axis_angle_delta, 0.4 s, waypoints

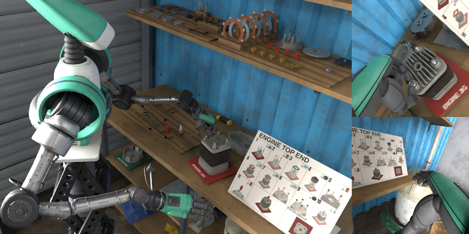R 383 -293 166, 51 29 -81, 84 -38 39, 96, tips 15 -21 118, 21 115 119, 4 116 120, -12 116 116, -28 111 97. L 514 130 174, 1 2 -100, -99 -13 -2, 5, tips 17 -32 107, 18 -59 108, 7 -45 65, -10 -43 58, -22 -41 52. Base. Camera 184 -1098 1038, 13 84 -52, 99 -12 5

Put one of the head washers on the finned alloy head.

right position: 0.0 0.0 0.0; gripper: 9.6; thumb: 0.0 0.0 0.0; index: 0.0 0.0 0.0; middle: 0.0 0.0 -0.1; ring: 0.0 0.0 0.0; little: 0.0 0.2 -0.1
left position: 0.0 0.0 -0.6; rotation: -0.25 0.96 -0.16 0.1; gripper: 0.0; thumb: 0.0 -0.3 -0.2; index: 0.1 0.4 -0.2; middle: 0.0 0.0 -0.1; ring: 0.0 0.0 -0.1; little: 0.1 0.1 0.1
base: 0.0 0.0 0.0
